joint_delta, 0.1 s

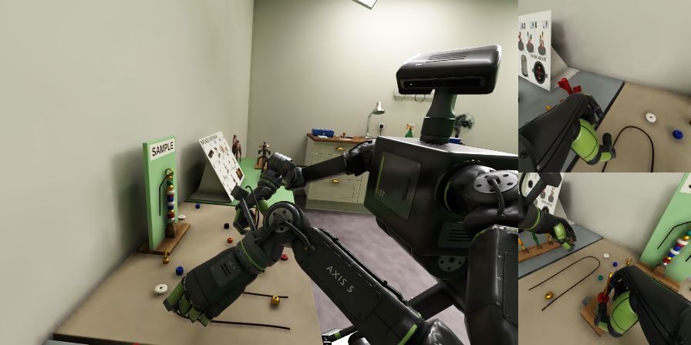R joints 59 28 -57 113 51 -72 65, 466 28 82, -13 45 -88, 96 27 0, 8, tips 18 29 107, 18 61 108, 6 44 66, -10 42 59, -21 41 53. L joints 50 46 -45 110 30 -83 96, 575 229 69, 34 -37 -87, -75 -67 0, 18, tips 17 -24 107, 17 -71 108, 6 -44 75, -10 -40 66, -21 -39 59. Torso joints 296. Base. Camera 494 584 408, -6 -96 -26, -100 4 6

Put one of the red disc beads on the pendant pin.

R464505486492467534490497t500501499i500498499m500500501r500500500l500500500 L500500500500500500500501t501501500i500500500m500500500r499500500l501500501 B500500500
